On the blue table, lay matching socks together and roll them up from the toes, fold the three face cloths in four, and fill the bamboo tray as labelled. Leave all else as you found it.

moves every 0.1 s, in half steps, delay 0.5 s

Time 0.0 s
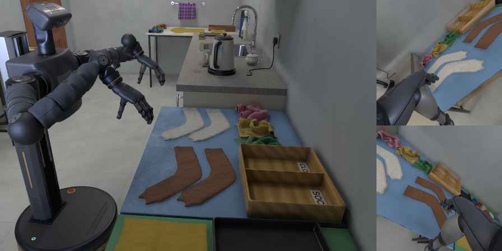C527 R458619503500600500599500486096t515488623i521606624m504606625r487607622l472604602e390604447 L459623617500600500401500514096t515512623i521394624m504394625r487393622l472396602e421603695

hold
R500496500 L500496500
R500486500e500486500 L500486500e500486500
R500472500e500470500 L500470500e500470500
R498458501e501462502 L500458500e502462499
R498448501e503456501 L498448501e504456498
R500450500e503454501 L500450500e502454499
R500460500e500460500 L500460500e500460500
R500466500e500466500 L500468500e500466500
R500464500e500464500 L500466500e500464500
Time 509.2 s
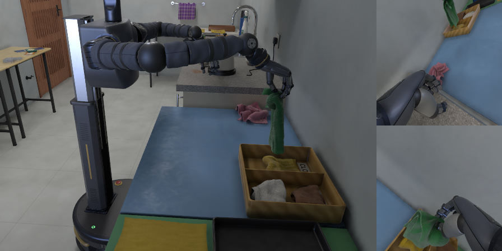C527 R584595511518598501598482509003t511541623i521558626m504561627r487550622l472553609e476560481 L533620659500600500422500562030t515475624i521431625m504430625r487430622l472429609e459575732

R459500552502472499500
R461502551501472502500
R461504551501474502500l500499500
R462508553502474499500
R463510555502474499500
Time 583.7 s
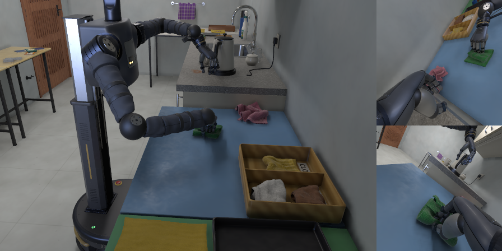C527 R526666570504594533512467593004t517534625i523553626m504553626r487553621l472549610e459622489 L532617652500600500422500562029t515475624i521431626m504431625r487430621l473428610e465569731

R504446512492506502500
R505444511492508502500
R507446510492508502500
R509448509492508502500
R510450506492510502500t501525491
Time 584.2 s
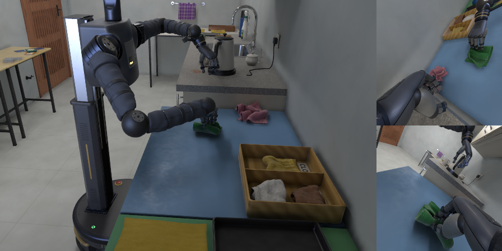C527 R527653572504596528515471595004t517534625i523553626m504553626r488552620l472549610e462617487 L532617652500600500422500562029t515475624i521431626m504431625r487430621l473428610e465569731

R513452503494514501500e520468494
R513454495495522503500
R517456489496528502500
R520458483496530502500m501492496
R524460477496530502500
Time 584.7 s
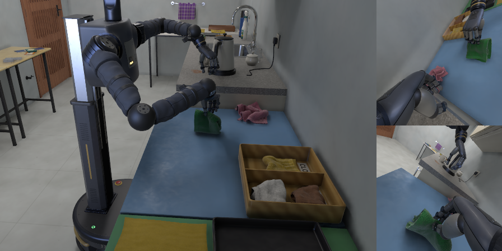C527 R529640574505598521523478595004t517534625i523552626m504553626r488552620l472549610e468610486 L532617652500600500422500562029t515475624i521431626m504431625r487430621l473428610e465569731

R529462469495530503500
R530466467495530503500
R526472471496524502500
R519480479498516501500
R510490488497510499500
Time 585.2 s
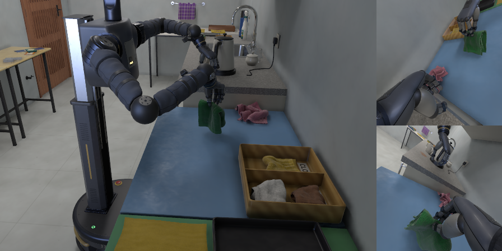C527 R534628571507599515546483587004t516534625i523552626m504553626r488552620l472549610e470603484 L532617652500600500422500562029t515475624i521431626m504431625r487430621l473428610e465569731

R503498496
hold
hold
hold
hold
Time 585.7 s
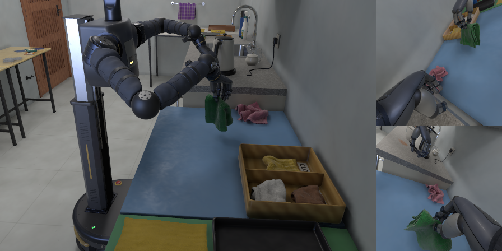C527 R540622564509599510562486577004t515534625i523552626m504553626r488552620l472549610e471599482 L532617652500600500422500562029t515475624i521431626m504431625r487430621l473428610e464569731

hold
hold
hold
hold
hold
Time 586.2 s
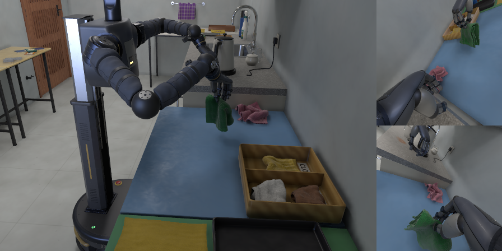C527 R540622564509599510562487577004t515534625i523552626m504553626r488552620l472549610e471598482 L532617652500600500422500562029t515475624i521431626m504431625r487430621l473428610e464569731

hold
hold
hold
hold
hold
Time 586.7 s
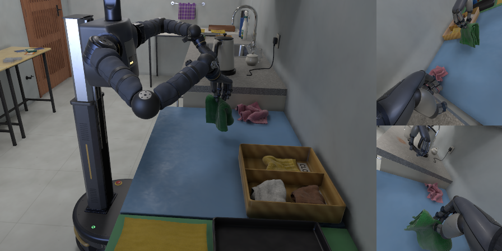C527 R540622564509599510562487577004t515534625i523552626m504553626r488552620l472549610e471599482 L532617652500600500422500562029t515475624i521431626m504431625r487430621l473428610e464569731

hold
hold
R506496490502504499500
R516490478502510499500
R525484465504518498500
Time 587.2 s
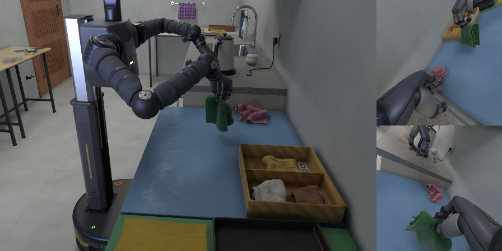C527 R540622564509599510562487577004t515534625i523552626m504553626r488552620l472549610e471599482 L532617652500600500422500562029t515475624i521431626m504431625r487430621l473428610e464569731

R530480458503522496500
R533480454502522495500
R535480455502524495500
R535480455503524496500
R535482455503524496500
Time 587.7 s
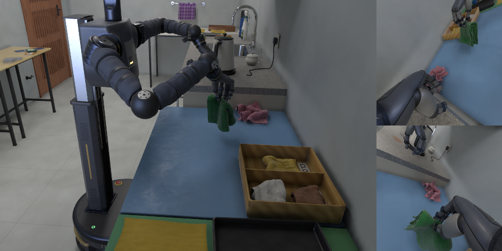C527 R544619558511599511569484570004t515534625i523552626m504553626r488552620l472549610e470598481 L532617652500600500422500562029t515475624i521431626m504431625r487430621l473428610e464569731

R535486455502524495500
R536488457504524494500
R536490457504524495500
R536492457503522496500
R538494456500520496500
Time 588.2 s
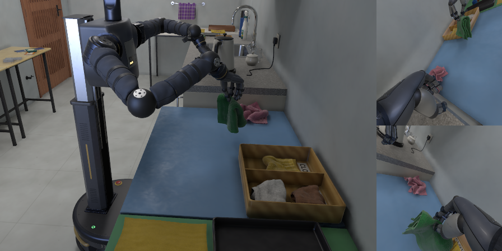C527 R553614547516598511581481555004t514534625i523552626m504553626r488552620l472549610e468596479 L532617652500600500422500562029t515475624i521431626m504431625r487430621l473428610e464569731

R538498456500520496500
R537500454502518495500
R537498454502516495500
R538500451500518496500
R539498453500518496500
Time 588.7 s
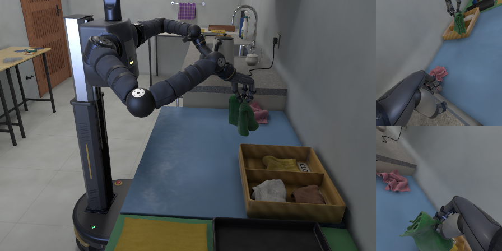C527 R564612535522597509590476536004t513534625i523552626m504554627r488552620l472549610e468595478 L532617652500600500422500562029t515475624i521431626m504431625r487430621l473428610e464569731

R539498453500516496500e509492504
R539498453500516496500
R540498455500518496500
R542500458500518496500
R543500462500516496500
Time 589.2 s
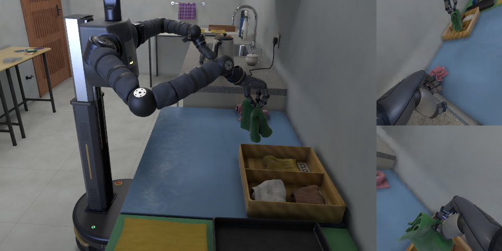C527 R574612522527596506594472521004t513534625i523552626m504554627r488552620l472549610e470595480 L532617651500600500422500562029t515475624i521431626m504431625r487430621l473428610e464569731

R543500465500516496500
R543498469500516496500
R546500472500516496500
R553506475500512496500i497485494
R556514478
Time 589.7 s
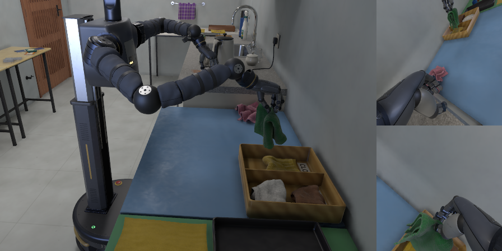C527 R587612509532595501595468504003t512534625i523552626m504554627r488552620l472549610e474594483 L532617652500600500422500562029t515475624i521431626m504431625r487430621l473428610e464569731

R554524482499504498500
R546532485499506498500i498485494
R531540491
R518544495
R508544498
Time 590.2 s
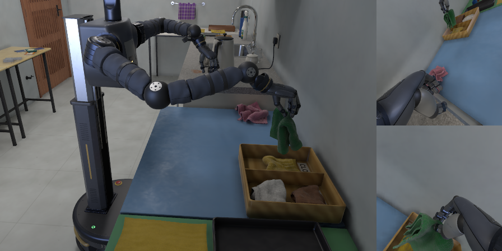C527 R600613503534594499594466495003t512534625i522551626m504554627r488552620l472549610e483592492 L532617652500600500422500562029t515475624i521431626m504431625r487430621l473428610e464569731

R504536500500500500500
R502520499
hold
hold
hold
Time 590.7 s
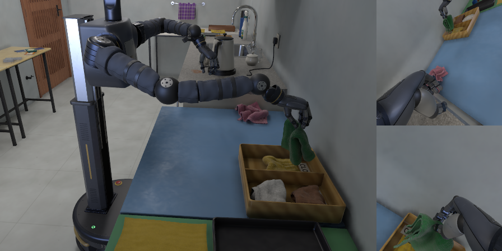C527 R608625500534594498594466493003t512534625i522551626m504554627r488552620l472549610e489593500 L532617652500600500422500562029t515475624i521431626m504431625r487430621l473428610e464569731

hold
R500500500
hold
hold
hold
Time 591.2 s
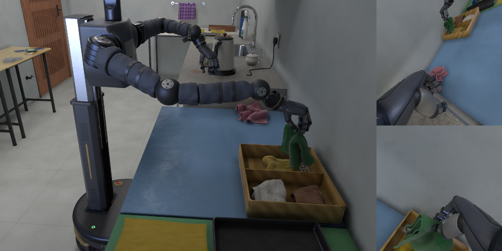C527 R608627500534594498594466493003t512534625i522551626m504554627r488552620l472549610e489594501 L532617652500600500422500562029t515475624i521431626m504431625r487430621l473428610e464569731

hold
hold
hold
hold
R500500500499504498500
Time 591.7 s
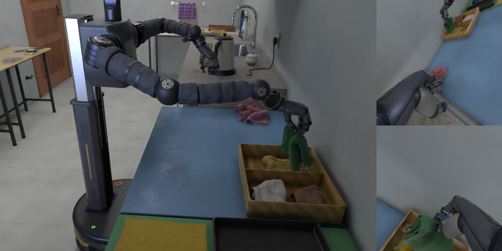C527 R608627500534594498594466493003t512534625i522551626m504554627r488552620l472549610e489594501 L532617652500600500422500562029t515475624i521431626m504431625r487430621l473428610e464569731

R503500501499508494500
R504502503497512490500
R504504503496516488500
R502506504497518486500
R502506504497518486500t506525491e491520500
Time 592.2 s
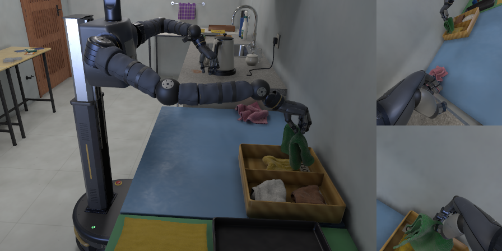C527 R608627500535594497593465492003t512534625i522551626m504554627r488552620l472549610e489594501 L532617652500600500422500562029t515475624i521431626m504431625r487430621l473428610e464569731

R499508503495518487500
R499508503495516487500
R499510503497516486500
R498510501498516487500
R494516496497512490500
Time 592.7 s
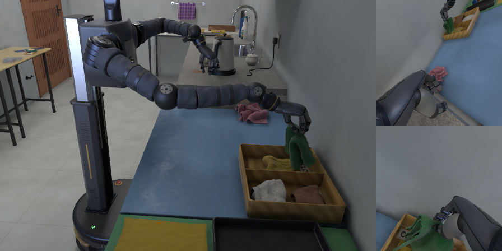C527 R609628501545589488586454479003t511534625i522551626m504554627r488552620l472549610e487599501 L532617652500600500422500562029t515475624i521431626m504431625r487430621l473428610e464569731

R488520495496506493500
R483522493496504493500
R482520491
R480516492498498496500
R478512493499494498500
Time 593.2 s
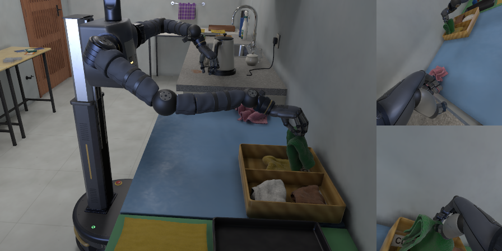C527 R609631500552583479577444470003t510535624i522551626m504555627r488552620l472549610e485606503 L532617652500600500422500562029t515475624i521431626m504431625r487430621l473428610e464569731

R476512492500494500500
R476508492500494500500
R479506498500494500500
R483502497500496500500
hold
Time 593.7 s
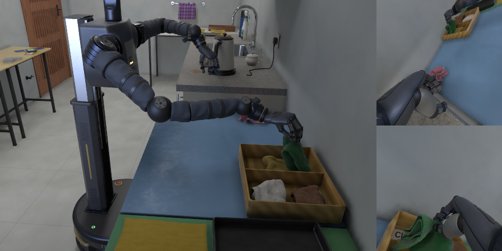C527 R603636498555581479576441471003t510535624i522551626m504555627r488552620l472549610e480611500 L532617652500600500422500562029t515475624i521431626m504431625r487430621l473428610e465569731

hold
hold
hold
hold
hold
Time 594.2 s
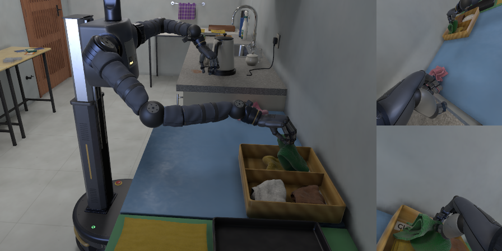C527 R599637497556581481577441474003t510535624i522551626m504555627r488552620l472549610e475613495 L532617652500600500422500562029t515475624i521431626m504431625r487430621l473428610e465569731

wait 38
R494502501500496500500
R487506502501494502500
R481512503502492504500
R477514503503490505500
R476516506503488505500
R478518505503488505500
R479520504502488508500
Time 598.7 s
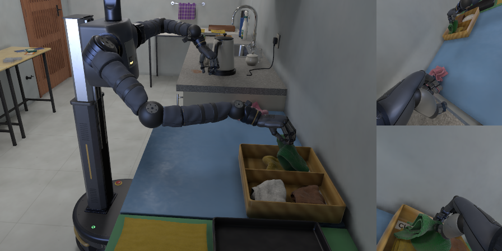C527 R598638498555582483578442476003t511535625i522551626m504555627r488552620l472549610e473613494 L532617652500600500422500562029t515475624i521431626m504431625r487430621l473428610e465569731

R482520505503490510500
R484520504503490510500
R483522506501490511500
R484522504501492511500
R486524503502492513500e498482487
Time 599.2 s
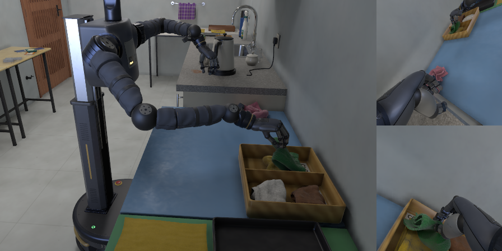C527 R591643500551585490584448484003t511534625i522551626m504554627r488552620l472549610e468612488 L532617652500600500422500562029t515475624i521431626m504431625r487430621l473428610e465569731

R487526505502494513500e502484490
R488524504501496511500e502490495
R488528504503496510500
R492524502503496510500
R492522502500498509500
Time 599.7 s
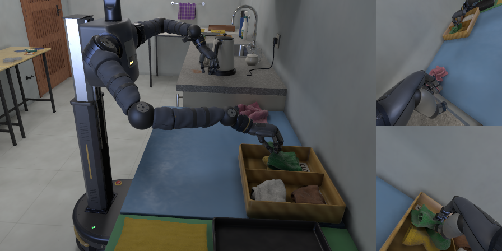C527 R587650501543590495590457490003t511534625i522551626m504554627r488552620l472549610e467609485 L532617652500600500422500562029t515475624i521431626m504431625r487430621l473428610e464569731

R495514503500498504500
R496510502
hold
hold
hold
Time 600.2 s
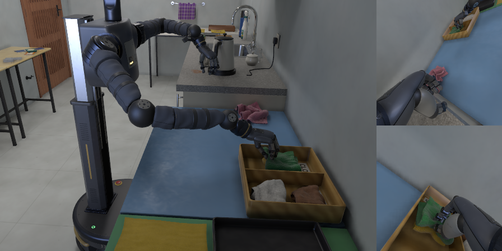C527 R584656502535594497593465492003t511534625i522550626m504554627r488552620l472549610e468607484 L532617652500600500422500562029t515475624i521431626m504431625r487430621l473428610e464569731

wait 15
R501506502499500503500
R499512503500500504500
R498512505500500504500
R498512505
R499508503
hold
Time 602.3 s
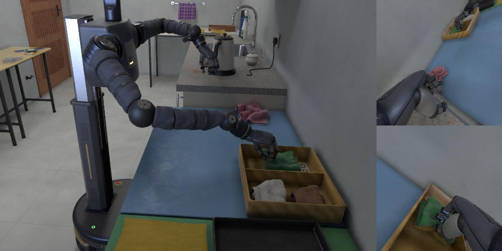C527 R584658502534594498594466493003t512534625i522550626m504554627r488552620l472549610e468607484 L532617652500600500422500562029t515475624i521431626m504431625r487430621l473428610e465569731

hold
R498504501501500506500
R496502500500500509500t505520494i499491497m500494497r500501501l500502500
R496502500501500511500t504507498i499503500m500502498r500506501l499508500
R494502501501500511500t504504499i500508501m500503499r500505501l500509500
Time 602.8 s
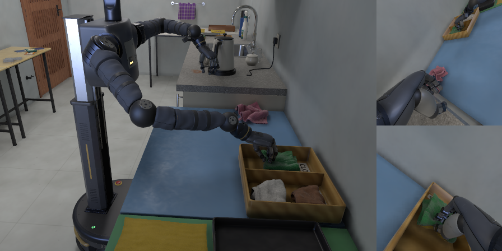C527 R584659503533595497594467493003t512534625i521550626m504554627r488552620l472549610e469608485 L532617652500600500422500562029t515475624i521431626m504431625r487430621l473428610e465569731

R494500501501500511500t504497499i499513499m500509498r500510501l500511500
R496500500501500511500t504503499i500509498m500503499r500503501l500505500
R496500500501500511500t503494499i500516496m500510499r500509500l501508500
R496498502500500509500t501498500i500511497m500505500r500503500l500505500
R496498500500500509500t499491500i500514498m500511500r500509500l500508500
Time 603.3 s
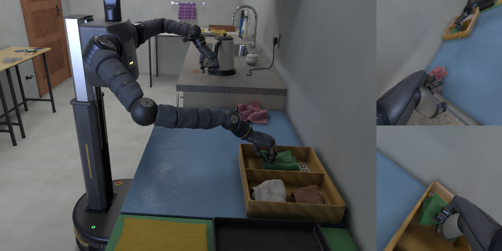C527 R582660503525597498597475492008t513533625i521554627m504558626r488557621l472557609e470606485 L532617652500600500422500562029t515475624i521431626m504431625r487430621l473428610e464569731

R496498500501500511500i500508500m500509500l500508500
R496498500501500511500t499492500i500503502m500511500r500508500l500509500
R496498500500500509500i500498502m500508500
R498498501501500506500i500497502
Ri500497501m500502501r500501500
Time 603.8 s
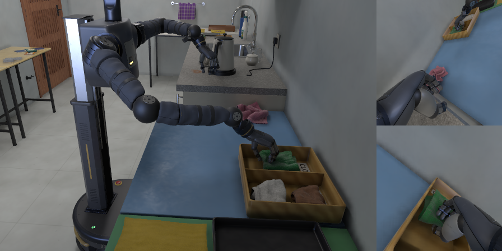C527 R580660503515599498598485492029t516527624i521573623m504569624r488567622l472568610e472603485 L532617652500600500422500562029t515475624i521431626m504431625r487430621l473428610e464569731

R500500500m500500501
Ri500498500m500499501
Ri500498500m500498501
R500492500m500497500
R499480498m500497500
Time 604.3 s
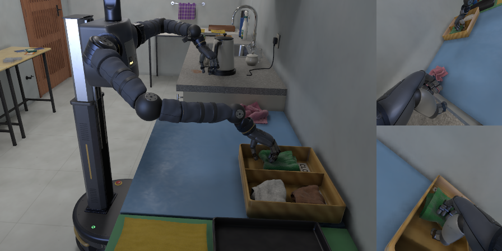C527 R580659503510600499599490492039t515521624i521573625m504578625r488573622l472575610e474602486 L532617652500600500422500562029t515475624i521431626m504431625r487430621l473428610e464569731

R499468498499500498500m500497500
R500460500t500501500m500497500r500499500l500499500e498478487
R501456502t500503500i500497500m500499500r500494500l500494500
R500458500t500501500i500501500m500498500r500499500l500499500
R498462505502496499500i500501500
R497464513502494499500
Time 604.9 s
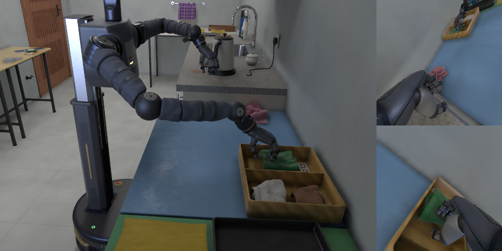C527 R579654503510599499599489492036t515521624i521571625m504574625r488573622l472575610e473600485 L532617652500600500422500562029t515475624i521431626m504431625r487430621l473428610e464569731

R495468521501492502500
R494468528499492503500
R493468535499492503500
R491472540501492502500
R491480536
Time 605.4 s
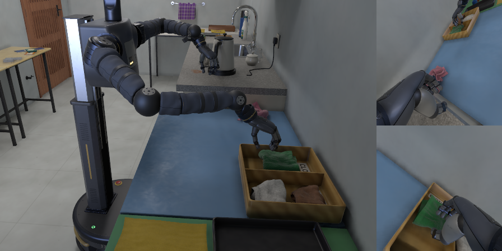C527 R579644505511599500599489495034t515522624i521571626m504571625r488572622l472574610e473596482 L532617651500600500422500562029t515475624i521431626m504431625r487430621l473428610e465569731

R494486528500496500500
R498492514
R500496504
hold
hold
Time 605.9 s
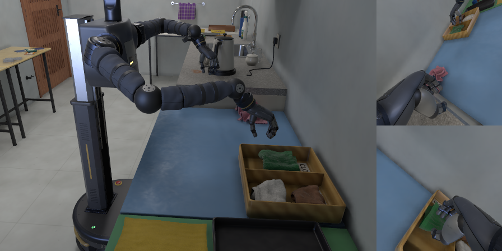C527 R577637514509600500600491501034t515522624i521572626m504571625r488572622l472574610e474593482 L532617652500600500422500562029t515475624i521431626m504431625r487430621l473428610e465569731

R496498505500498500500i500499500r500499500l500499500 L506500495500494500500i500501500m500501500r500501500l500501500
R490498507500494500500t500504500i500497500m500499500 L512500489499486498500
R485498510501490502500t500499500i500499500 L522502482499478498500
R482496514501488502500t500501500 L528504479499472498500t500499500
R480496514501488502500t500499500 L531506477499470498500
R479498515499488503500 L530506476501470497500
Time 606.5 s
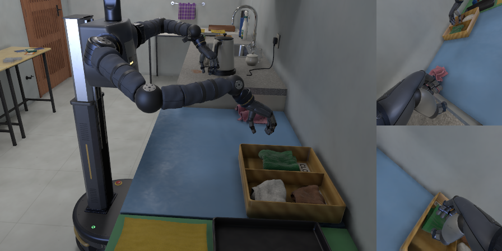C527 R576636516509600500600491503034t515522624i521571626m504571625r488572622l472574610e474593482 L532617651500600500421500561029t515475624i521431626m504431625r487431621l473428610e465569731

R480498517498488501500 L530508476501470497500
R481498516500488500500 L531512477499468498500
R480498514501488502500 L529514478499468498500
R480500514501488502500 L528512476499470498500
R480500514501488502500 L530512476499470498500e547498465
